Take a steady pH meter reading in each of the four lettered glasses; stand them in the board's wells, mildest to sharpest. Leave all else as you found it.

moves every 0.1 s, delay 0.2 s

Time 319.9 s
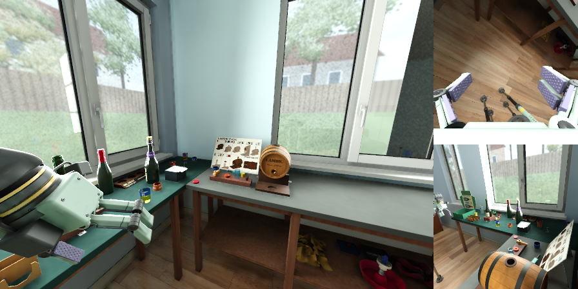C511 R457556306529586541593465509120e416559213 E475511

hold
R500498500
R500493500e500493500
R500487500e500487500
R500481500e500481500
R500476500e500477501
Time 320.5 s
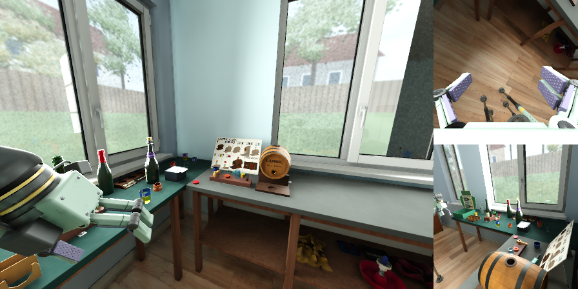C511 R457556306529586541593465509120e417558213 E475511

R500473500e501474501
R500476500e500477501
R500478500e500478501
R500478500e500478500
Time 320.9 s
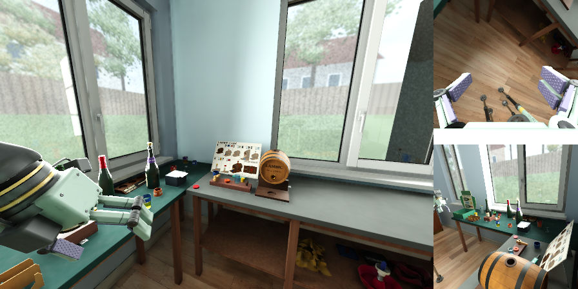C511 R457555306529586541593465509120e417558213 E475511

R501478500e500478500
R500479500e500479500
R500479500e500478500
R500478500e500478500
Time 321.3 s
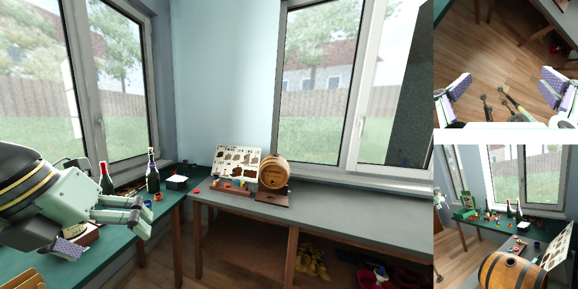C511 R457555306529586541593465509120e417559213 E475511

R500479500e500479500
R500480500e500480500
R500481500e500480499
R500480500e500479499
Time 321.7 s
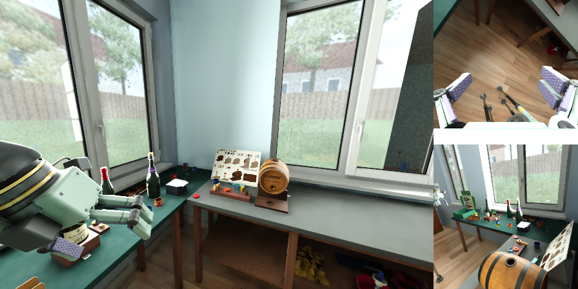C511 R457555306529586541593465509120e417559213 E475511

R500483500e499481499
R500489500e499486499
R500495500
hold
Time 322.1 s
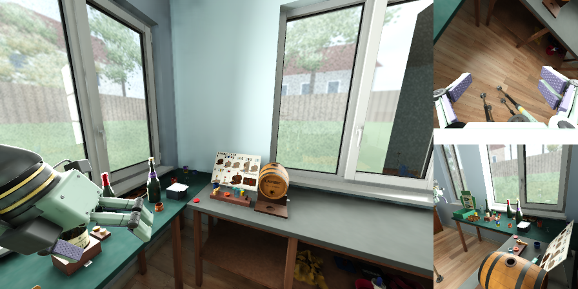C511 R457556306529586541593465509120e417559213 E475511

hold
hold
hold
R493492500500501504460
R486483500500502509460
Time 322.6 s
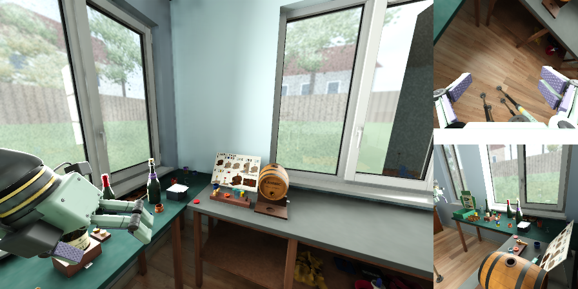C511 R457557306529586541593465509120e416559213 E475511

R480476501500503512460e503483513
R477473501500504514460e501485518
R474472501501504515460e498490524
R476473501502503515460e498492522
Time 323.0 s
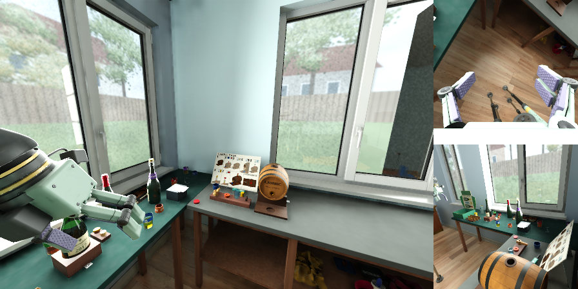C511 R452551306521589541597475506107e417554215 E475511

R479476501502503513463e499493519
R483480501501502511500e501492513
R490489500501501506500
hold
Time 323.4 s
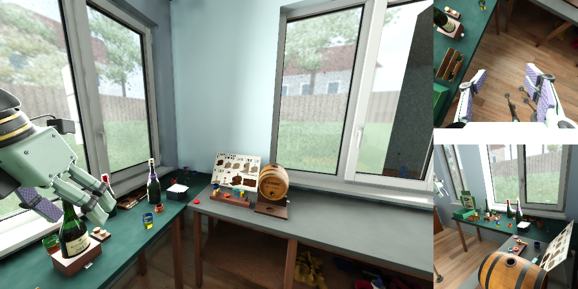C511 R442539306505591542600495500070e417551224 E475511

hold
hold
E502502
E513519
E533547
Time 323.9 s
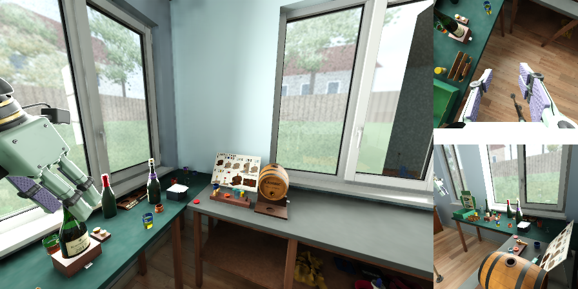C511 R440537306500590543600500500052e417550225 E475511

E554577
E565593
E562588
E544562
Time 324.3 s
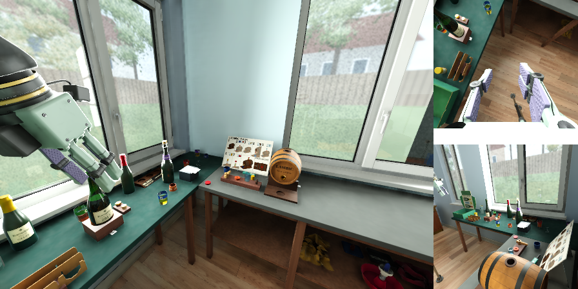C522 R451532314506590542599500486052e418545237 E483522

hold
hold
hold
hold
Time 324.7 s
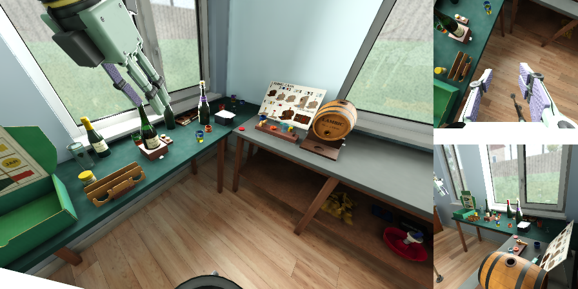C537 R468526323514590540595500468052e421539253 E493537

hold
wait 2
B502499500
B507497500
B514495500
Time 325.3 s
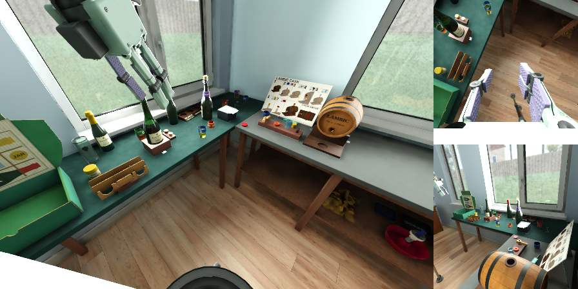C538 R469526324514590540594500467052e421539255 E494538

B521492500
B527490500
B533488500
B538486499
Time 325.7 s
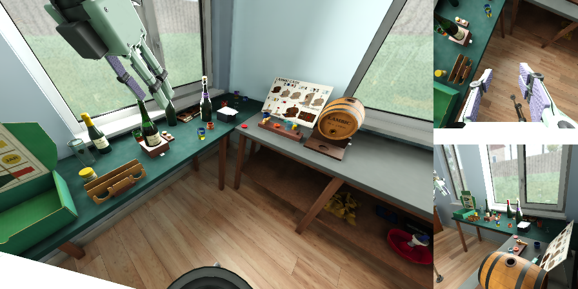C538 R469526324514590540594500467052e421539253 E494538

B544483499
B548482499
B554480500
B557479500
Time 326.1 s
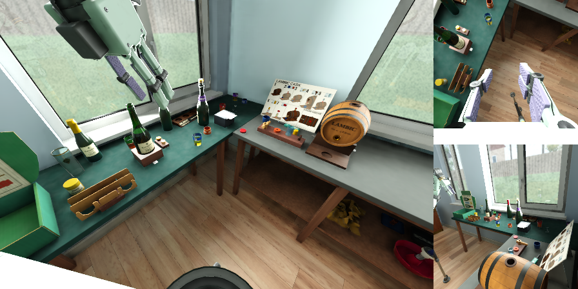C538 R469526324514590540594500467052e421539255 E494538

B560477500
B563476499
B567475499
B568475499
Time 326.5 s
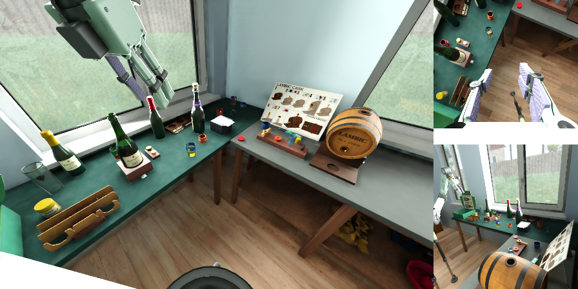C538 R469526324514590540594500467052e420539251 E494538

B568474500
B571473500
B571473499
B570474499
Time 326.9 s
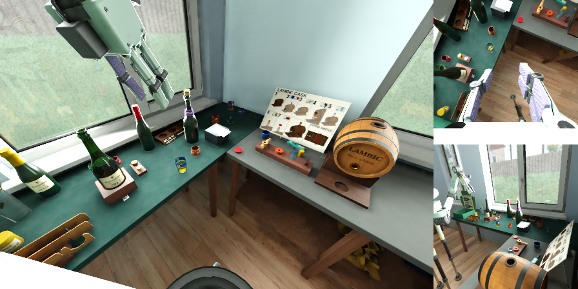C538 R469526324514590540594500467052e420539251 E494538

B569474499
B567475500
B565476499
B561477499
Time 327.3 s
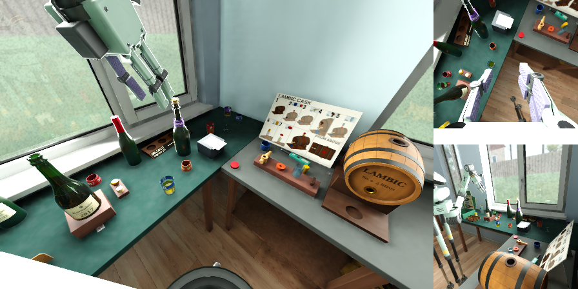C538 R469526324514590540594500467052e421539255 E494538

B558478499
B555480500
B551481500
B545483500
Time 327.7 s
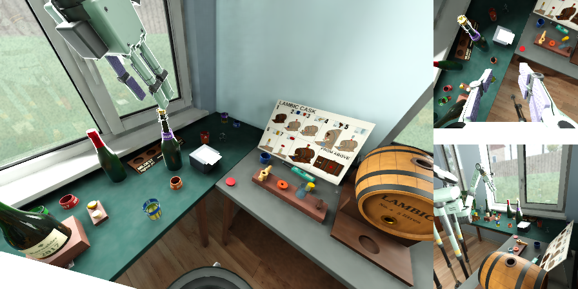C538 R469526324514590540594500467052e421539255 E494538

B540485500
B535487500
B530489499
B523491499
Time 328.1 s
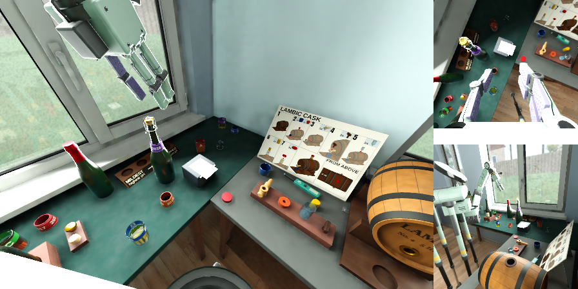C538 R469526324514591540594500467052e421539254 E494538

B517493500
B511496500
hold
hold
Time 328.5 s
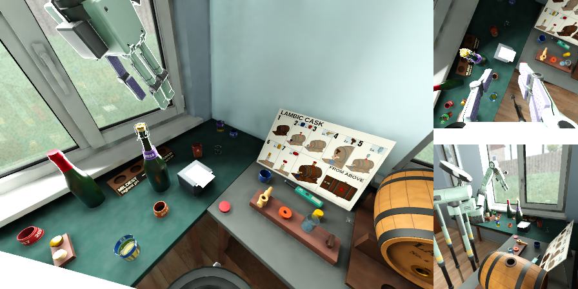C538 R469526324514591540594500467052e421539254 E494538

hold
hold
hold
hold
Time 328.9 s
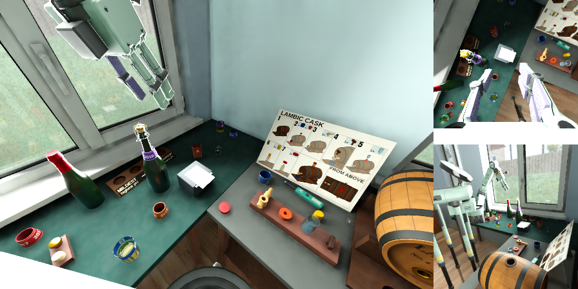C538 R469526324514590540594500467052e421539255 E494538

hold
R508510502499504501460e499502500
R516521504497508501460e499502500
R523531505495512502460e498504503
R528536505494516502460e498508513
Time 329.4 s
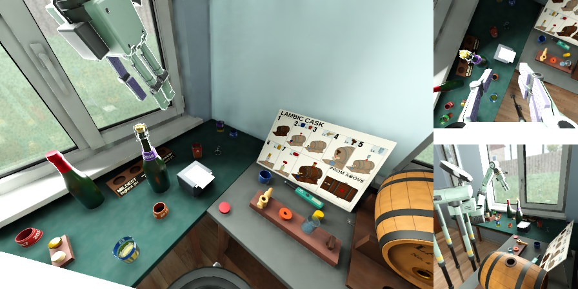C538 R471529324515591539593500464050e421539255 E494538

R531539504494518503460
R531538504495518504500
R532537504495518504500
R532536504495518504500
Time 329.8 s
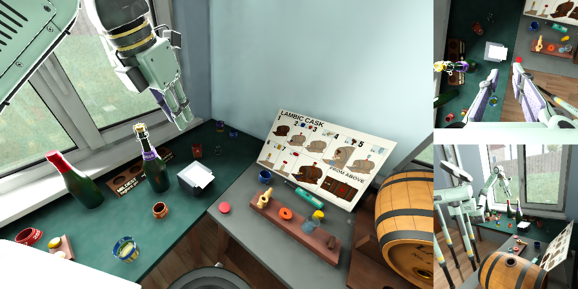C538 R483544326519594527582500443018e421543262 E494538

R533536503495518504500
R533536503495518505500
R534535503496518506500
R535535502496518506500
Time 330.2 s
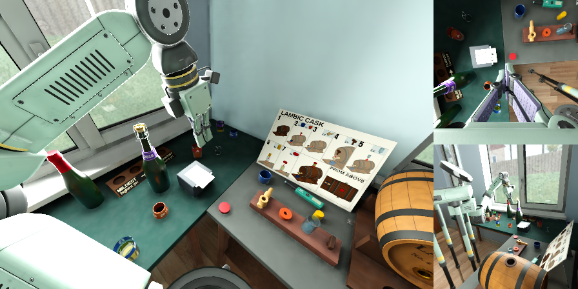C538 R495557328518597516567500426000e422545272 E494538

R536534502497518505500
R536532502497518505500
R537531502497518506500
R537531502498518507500
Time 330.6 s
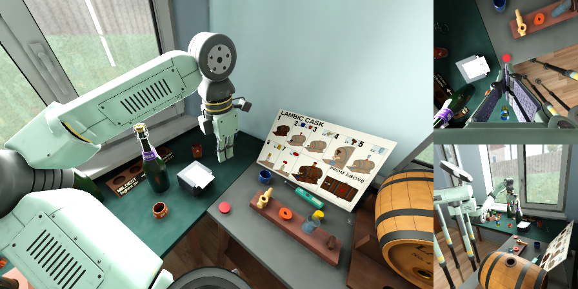C538 R510572329512599506545500411000e428547286 E494538

R538530501499518506500
R538529501499518506500e534508540
R539528501500518506500e538510540
R540528502500518506500
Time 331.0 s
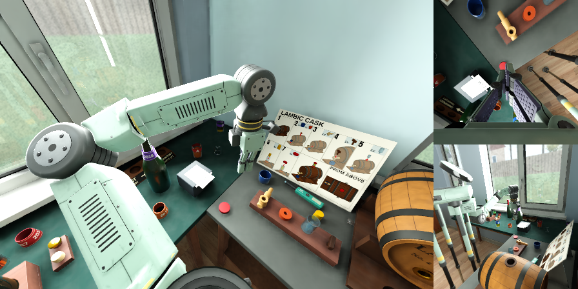C538 R526586330503600500520500402000e440546302 E494538

R540525502501518506500
R542524502501518507500
R543523502501518507500
R543522503502518506500
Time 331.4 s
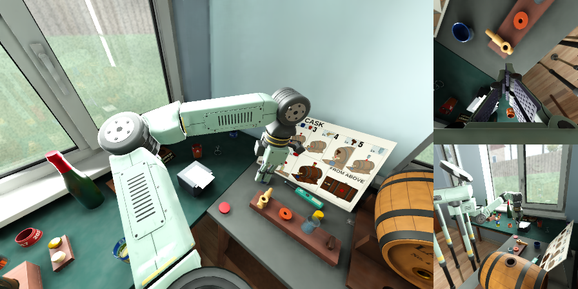C538 R542598330494600500494500400000e458549318 E494538

R543521504503518505500
R544520505503518505500
R546519507503518506500
R545518509504518506500e554501505
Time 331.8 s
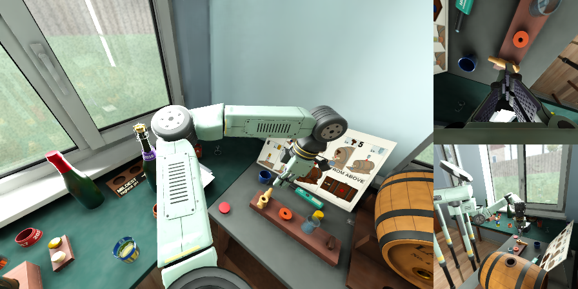C538 R563609332483598506464500407000e486551329 E494538

R545518512504518505500e551502502
R543518515504518504500
R540520519505518504500
R535521521505517504500
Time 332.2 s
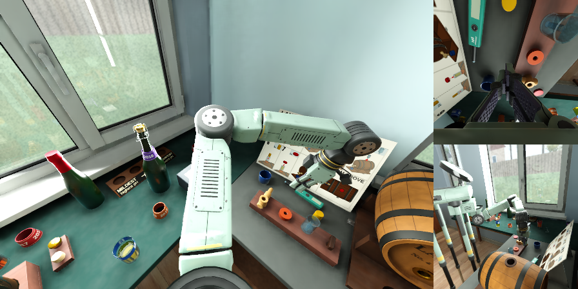C538 R582616336477596516441499419000e508553331 E494538

R527521520505515503500
R517518517504512502500
R508511511
R502504504501502500500
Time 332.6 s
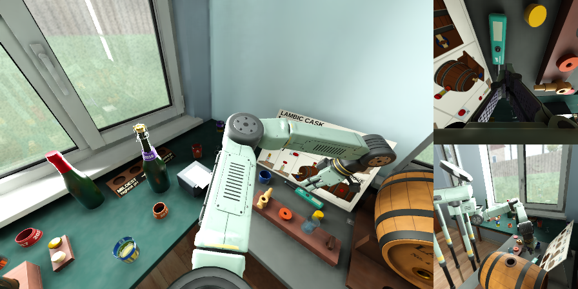C538 R594625343476593526426499433000e519557330 E494538

hold
hold
R500500501
hold
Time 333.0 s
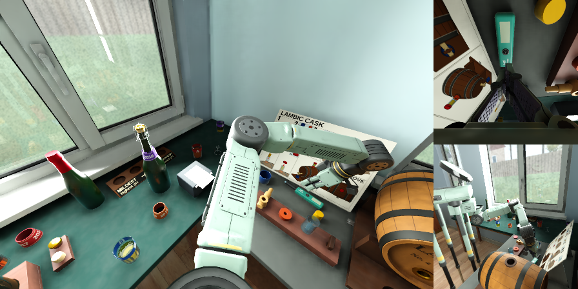C538 R596627346476593529422500438000e522558330 E494538

R501501500
R502503499
R502505499
R503505500
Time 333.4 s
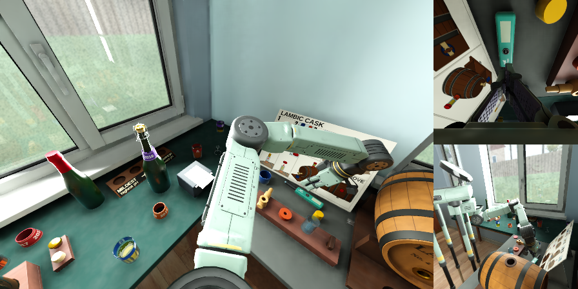C538 R596627346476593529422500438000e522558330 E494538

R503505500
R503505499
R503505499
R503504499500499499500
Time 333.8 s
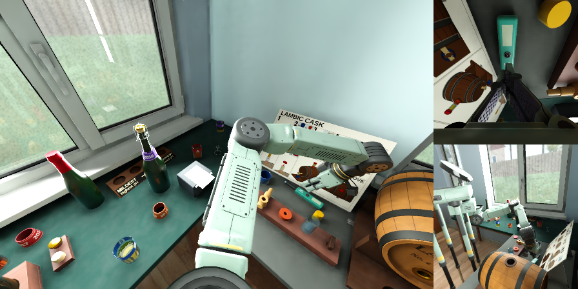C538 R598630345476593529422500437000e523560330 E494538

R502505500
R501506500500500500500
R500506500
R500506500
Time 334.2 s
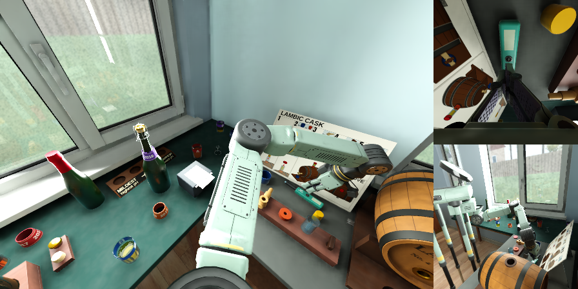C538 R599632345477593529423500437000e524561330 E494538

R500506500
R500506500
R500506500
R500506500
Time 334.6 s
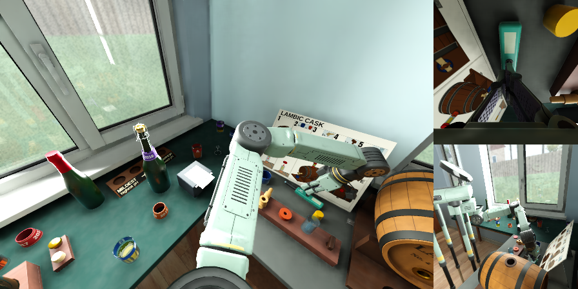C538 R599635345476593529422500437000e524562330 E494538

R500507500
R500509500
R500501500
hold
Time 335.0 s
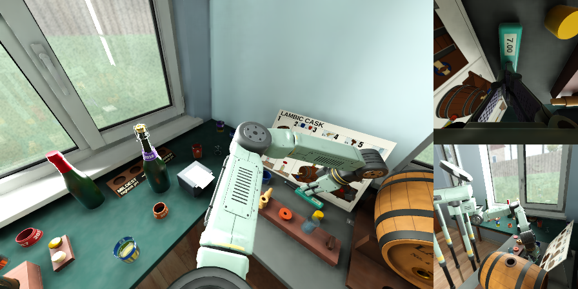C538 R599635346477593529422500437000e525563331 E494538

hold
hold
hold
hold
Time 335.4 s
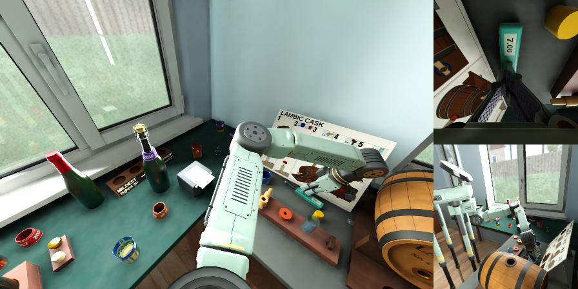C538 R599635345476593529422500437000e524563330 E494538

R500495497500500500540
R502490495500500500540
R504490492500500500540
R505493489500500500540
R505497489500500500540
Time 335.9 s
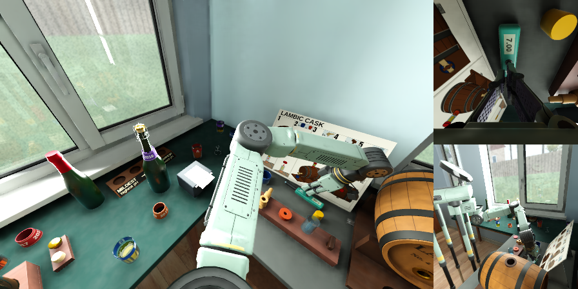C538 R599633344477593529422500437007e525561330 E494538

R504499491
hold
R501500498
hold
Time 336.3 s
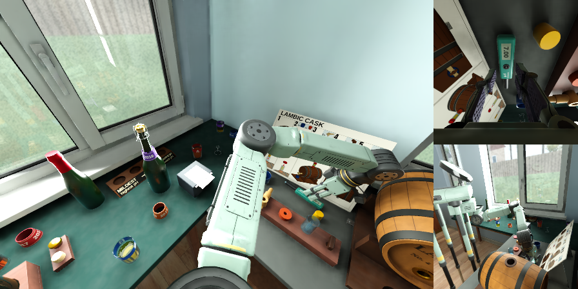C538 R601631340477593529422500437042e526561329 E494538

hold
R501509500
R501517500
R500519500
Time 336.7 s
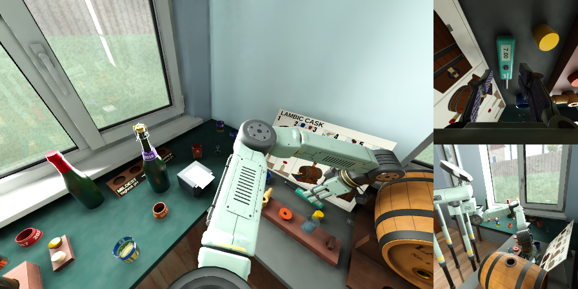C538 R601632340477593529422500437051e527561329 E494538

R500514501
R500508500
hold
hold
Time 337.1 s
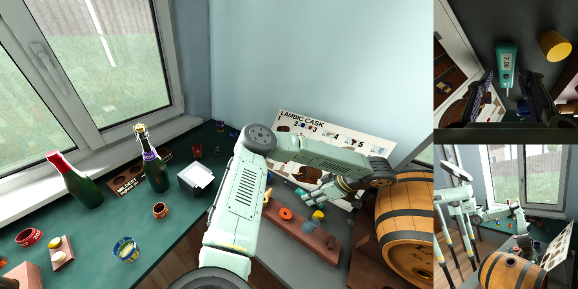C538 R602639340476593529422500437051e528564330 E494538

R500500500500500500474
hold
hold
hold
hold
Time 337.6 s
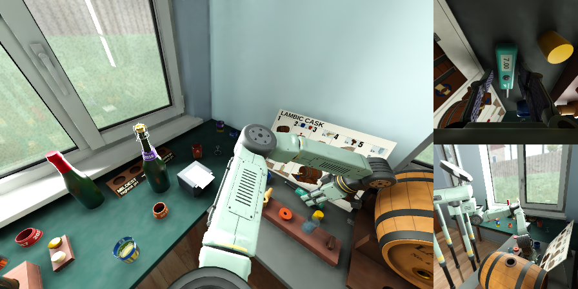C538 R602639340476593529422500437043e528564330 E494538

hold
hold
R500500500500500500492
hold
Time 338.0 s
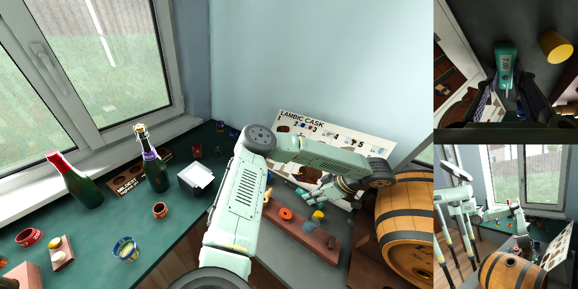C538 R602639340476593529422500437031e528564330 E494538

hold
hold
hold
R500487500
R499474501
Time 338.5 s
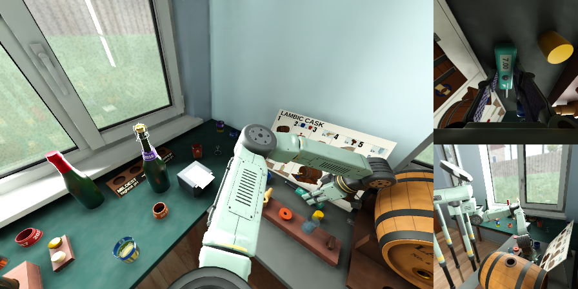C538 R602639340476593529422500437031e528564330 E494538

R491463500
R481461500
R468465499
R457472498
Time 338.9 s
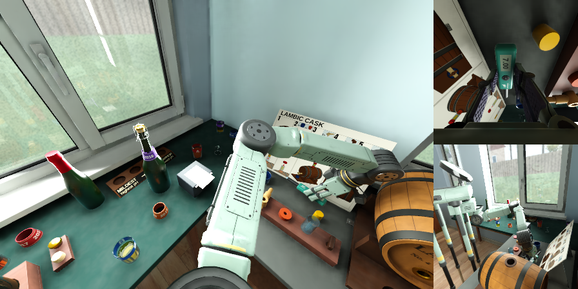C538 R600630340477593529422500437031e525559329 E494538

R449479496
R448483495499498500500
R447486493496494498500
R448489491492491495500
